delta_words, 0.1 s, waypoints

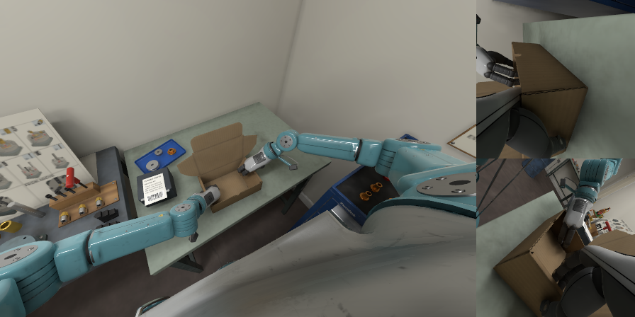R 47 565 374, -16 95 28, -91 -4 -40, 22, tips 15 29 123, 21 65 124, 4 66 124. L -134 594 289, -42 72 55, -83 -7 -55, 3, tips 11 -37 123, 24 -55 123, 5 -56 124. Base. Head -26 52. Camera 615, 0 79 62, 100 0 0

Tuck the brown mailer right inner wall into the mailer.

R left 5 down 16 away 6 tipaway 12 cw 1 tipleft 6 close 19t502515496i499492498m500496499 L down 8 near 1 tipnear 1 ccw 1 tipleft 1 close 3t509468483i496516492m500509496 B500500500 E501502
